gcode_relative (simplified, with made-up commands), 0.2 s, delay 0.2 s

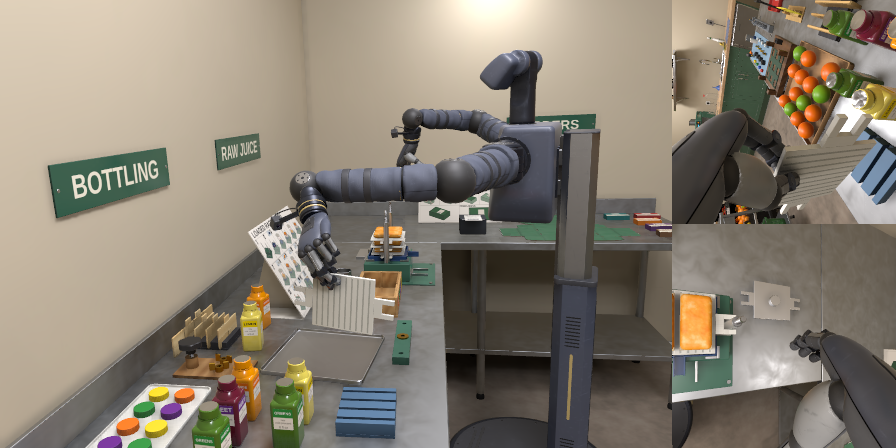R 453 -237 1154, -46 3 -89, 82 -36 -44, 96, tips 15 -24 116, 21 118 117, 4 118 118, -12 118 115, -28 115 94. L 304 744 1085, -55 -4 -83, 9 -100 -1, 0, tips 16 -38 124, 24 -53 125, 5 -53 125, -10 -42 56, -22 -41 51. Base. Camera -156 1631 1414, 44 -87 -21, -90 -44 -5

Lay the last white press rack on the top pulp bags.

T1 G91 G1 X-9.8 Y43.7 Z-3.7 A1.2 B7.0 C-6.0 S96.0
T2 G91 G1 X35.5 Y-24.9 Z6.5 A-0.1 B-1.2 C-9.7 S0.0
